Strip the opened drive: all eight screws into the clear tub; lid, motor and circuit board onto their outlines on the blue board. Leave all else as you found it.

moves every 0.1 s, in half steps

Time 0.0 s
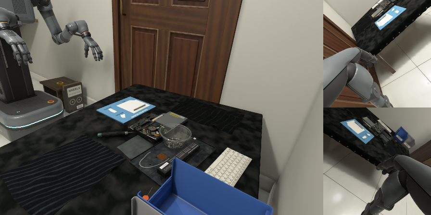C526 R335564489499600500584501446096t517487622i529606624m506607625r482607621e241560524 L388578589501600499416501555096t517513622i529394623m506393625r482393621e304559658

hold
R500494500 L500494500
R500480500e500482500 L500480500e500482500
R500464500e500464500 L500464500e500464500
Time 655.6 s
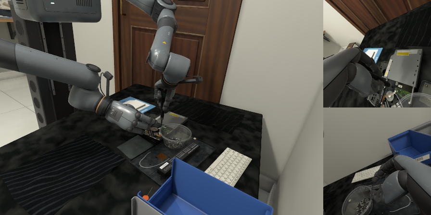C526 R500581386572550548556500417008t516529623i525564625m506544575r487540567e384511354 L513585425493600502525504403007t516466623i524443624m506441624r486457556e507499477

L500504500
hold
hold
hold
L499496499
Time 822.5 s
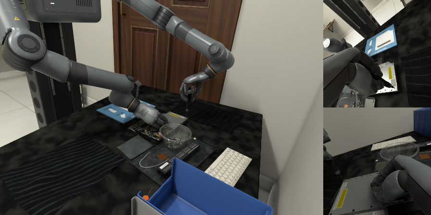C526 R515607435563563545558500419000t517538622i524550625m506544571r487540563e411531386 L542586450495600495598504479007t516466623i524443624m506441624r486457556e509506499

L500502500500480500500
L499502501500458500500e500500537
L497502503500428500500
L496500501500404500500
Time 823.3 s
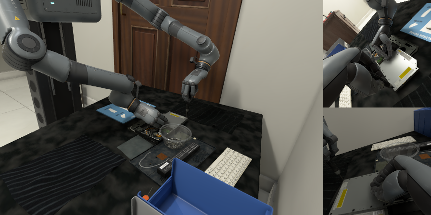C526 R515607435563563545558500419000t517538622i524550625m506544571r487540563e411531386 L541586449503600495561503579007t516466623i524443624m506441624r486457556e502508531

L496500493499400499500
L496500493499410499500e457508558
L500500494499416499500e447532540
L503500497499420499500
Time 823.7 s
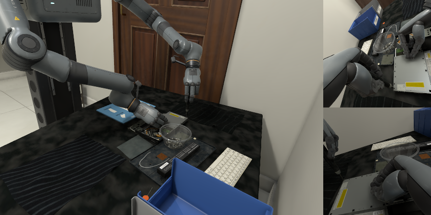C526 R515607435563563545558500419000t517538622i524550625m506544571r487540563e411531386 L540585448506600498496503600007t516466623i524443624m506441624r486457556e493510545

L504500499499418499500e425574508
L503500500500414497500
L503502500501404496500
L501500496501396496500
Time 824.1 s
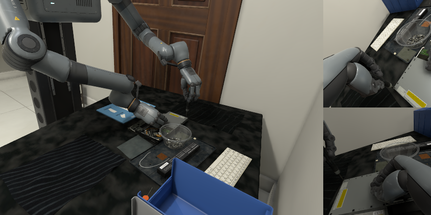C526 R515607435563563545558500419000t517538622i524550625m506544571r487540563e411531386 L541585448506600501436503577007t516466623i524443624m506441624r486457556e475528542

L500500494501392499500
L503502494501388499500
L503502494503388497500
L501500496504390499500e489524380
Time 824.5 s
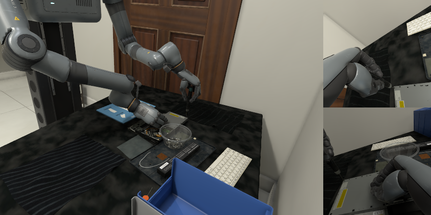C526 R514607435563563545558500419000t517538622i524550625m506544571r487540563e411531386 L541584447504600505400503506007t517466623i524443624m506441624r486457556e461542519

L500502497503388500500e522504392
L503502500504390499500e546488405
L504496501504404499500
L506490500503430500500
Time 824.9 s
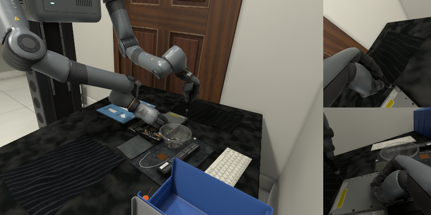C526 R514607435563563545558500419000t517538622i524550625m506544571r487540563e411531386 L542584447499600507425504434007t517466623i524443624m506441624r486457556e467541498

L503488500501482501500
L501494501503552503500
L499500501501596504500
L499500499500610506500
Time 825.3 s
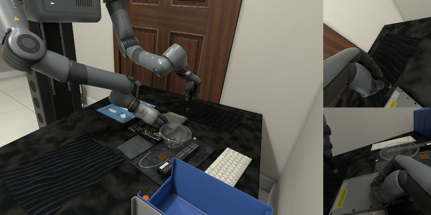C526 R514607435563563545558500419000t517538622i524550625m506544571r487540563e411531386 L542583447499600508412503453007t517466623i524443624m506441624r486457556e467542504

L499498496500614506500
L500498497497614506500e517472617
L499500499497614506500
L499500501496612504500
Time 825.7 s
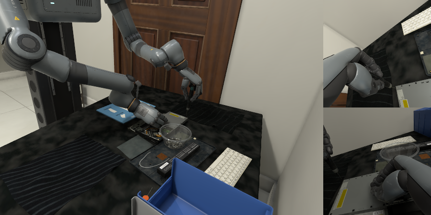C526 R515607435563563545558500419000t517538622i524550625m506544571r487540563e411531386 L542583447502600508406499535007t517466623i524443624m506441624r486457556e470537529

L500498503493610504500e559426591
L504498504493604504500
L504498504494598503500
L503496500496594504500
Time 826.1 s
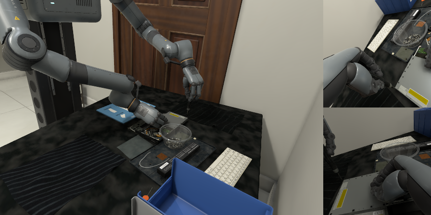C526 R515607435563563545558500419000t517538622i524550625m506544571r487540563e411531386 L542584448504600503459499591007t517466623i524443624m506441624r486457556e485519544

L500494494496594504500
L499496496494594506500
L497498497494594506500
L499498501494600506500
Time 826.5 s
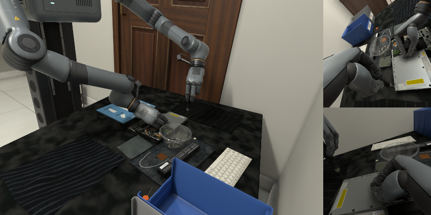C526 R515607435563563545558500419000t517538622i524550625m506544571r487540563e411531386 L541584448502600499527501596007t517466623i524443624m506441624r486457556e498509538

L503498506494608506500
L506498506493612504500
L504498504493614504500
L501500501496612501500e533482384
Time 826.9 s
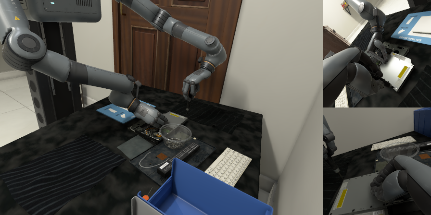C526 R515607435563563545558500419000t517538622i524550625m506544571r487540563e411531386 L542584449497600495589505546007t517466623i524443624m506441624r486457556e507509516

L501498501496610499500
L503498503497588497500
L501502501499558499500
L499506501499530499500
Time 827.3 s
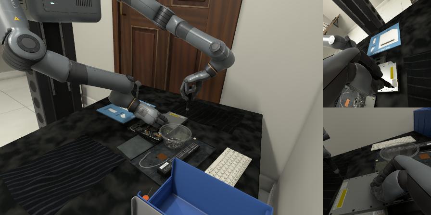C526 R514607435563563545558500419000t517538622i524550625m506544571r487540563e411531386 L542585450495600495598504483007t517466623i524443624m506441624r486457556e509506500

L500506500
L500504500
hold
hold
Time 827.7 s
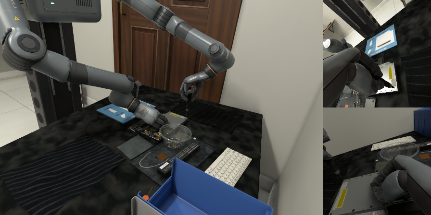C526 R515607435563563545558500419000t517538622i524550625m506544571r487540563e411531386 L542585450495600495598504479007t517466623i524443624m506441624r486457556e509506500

L500502500
L500504500
hold
Ri500502500
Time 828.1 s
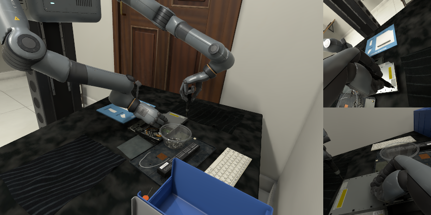C526 R514607435563563545558500419000t517538622i524550625m506544571r487540563e411531386 L542586450495600495598504479007t517466623i524443624m506441624r486457556e509506499

hold
hold
L500502500500498500500
L500502500500482500500
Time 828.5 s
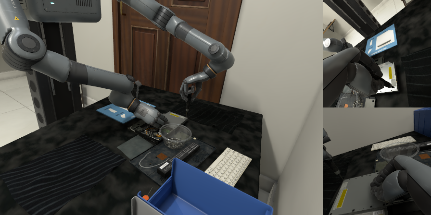C526 R514607435563563545558500419000t517538622i524550625m506544571r487540563e411531386 L542586450495600494598504481007t517466623i524443624m506441624r486457556e509506500

L500502500500460500500
L497502503501430499500e495506568
L496500501501404499500
L496500501500396500500
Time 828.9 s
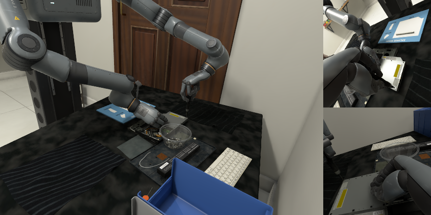C526 R515607435563563545558500419000t517538622i524550625m506544571r487540563e411531387 L541586450500600494593503538007t517466623i524443624m506441624r486457556e508508513

L494500500499396501500
L496500499500402500500e466498601
L497500497500406500500
L497500494499408499500
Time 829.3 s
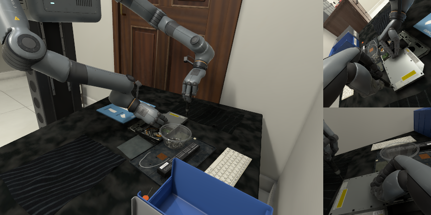C526 R514607435563563545558500419000t517538622i524550625m506544571r487540563e411531386 L540585449504600495544503590007t517466623i524443624m506441624r486457556e500508534

L499500496499414499500
L499500496499424499500
L501500496499434499500
L503500497499438499500e461530523
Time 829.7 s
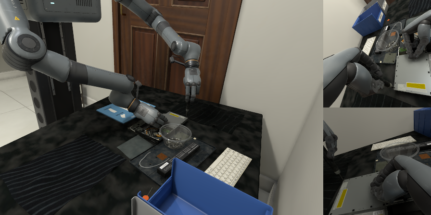C526 R515607435563563545558500419000t517538622i524550625m506544571r487540563e411531386 L540585448506600497496503600007t517466623i524443624m506441624r486457556e494507545

L500500497499438499500
L501500499501434499500
L503500500501426499500e421586481
L503500497500424497500
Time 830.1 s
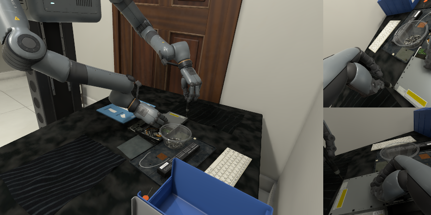C526 R515607435563563545558500419000t517538622i524550625m506544571r487540563e411531386 L541585448506600500442503582007t517466623i524443624m506441624r486457556e481521545

L500502497500422497500
L501502496503422497500
L501502496503424497500
L501500496501424499500
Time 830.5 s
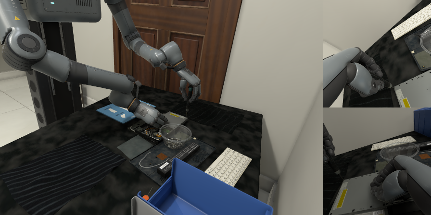C526 R514607435563563545558500419000t517538622i524550625m506544571r487540563e411531386 L541584447505600504407504537007t517466623i524443624m506441624r486457556e467536532

L503500497501424499500
L503500497501424499500e485526418
L503500497503424500500
L501500499503424500500
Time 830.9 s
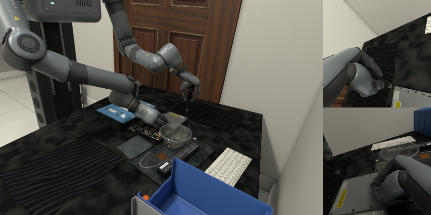C526 R514607435563563545558500419000t517538622i524550625m506544571r487540563e411531386 L542584447503600506401503488007t517466623i524443624m506441624r486457556e463542515

L501500499503424500500e516500423
L501500499503424500500e543486439
L504500499501426499500e542484440
L504494501501436499500
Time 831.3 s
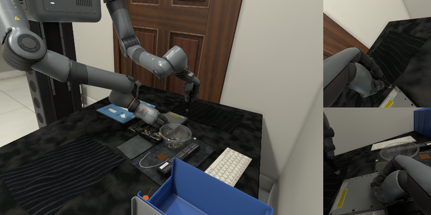C526 R514607435563563545558500419000t517538622i524550625m506544571r487540563e411531386 L542584447499600506427504432007t517466623i524443624m506441624r486457556e468541500

L504488501503450500500
L503482503501472501500
L501482504
L501488504
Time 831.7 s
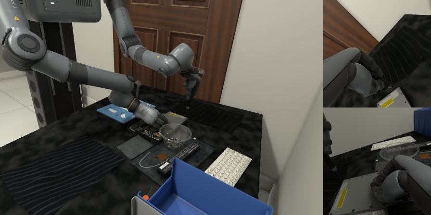C526 R514607435563563545558500419000t517538622i524550625m506544571r487540563e411531386 L543581448497600507440504420007t517466623i524443624m506441624r486457556e470539493

hold
hold
hold
hold
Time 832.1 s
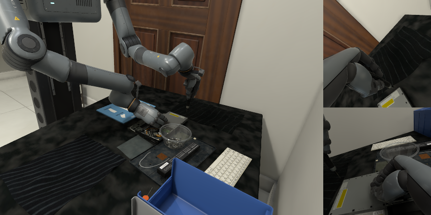C526 R514607435563563545558500419000t517538622i524550625m506544571r487540563e411531386 L543581448497600507440504420007t517466623i524443624m506441624r486457556e470539493

L501502496500546503500
L500502494500594506500e497510595
L499502496500612508500t504465483m500520488
L501502496500612508500
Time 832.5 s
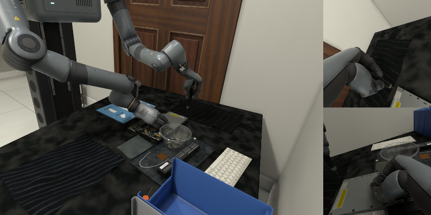C526 R514607435563563545558500419000t517538622i524550625m506544571r487540563e411531386 L543581447498600509404500473007t516466623i524443624m506441624r486457556e470541509

L501502496499612507500e514476614
L500502497496612507500
L497502500493614507500
L497500503493612507500e543434593
